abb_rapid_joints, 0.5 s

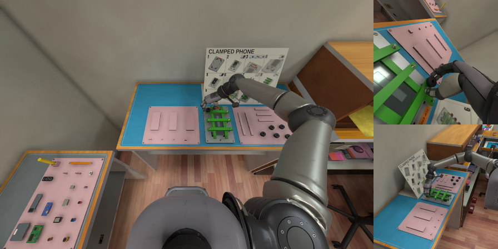R joints 93 42 68 73 -45 -58 -76, 544 -123 58, 0 -1 -100, 3 100 -1, 28, tips 13 19 105, 20 60 105, 5 60 105, -8 34 55. Torso joints 831. Base. Head 0 59. Camera 119 -3 603, 51 0 -86, 0 -100 0
MoveAbsJ [93.5,42.3,68.2,73.3,-44.7,-57.7,-75.7], vmax, fine, tool0;
g_MoveTo 28.1;
Set_thumb [12.8,19.2,104.5];
Set_index [20.3,59.6,105.1];
Set_middle [5.0,60.2,104.8];
Set_ring [-8.3,33.6,55.3];
Set_torso [830.9];
Set_base [0.0,0.0,0.0];
Set_head [0.1,59.0];

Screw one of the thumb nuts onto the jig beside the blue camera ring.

MoveAbsJ [89.4,28.5,70.9,50.7,-41.7,-84.7,-108.7], vmax, fine, tool0;
g_MoveTo 21.7;
Set_thumb [12.9,21.5,104.6];
Set_index [20.4,59.1,105.2];
Set_middle [5.0,52.2,104.8];
Set_ring [-8.0,34.4,54.8];
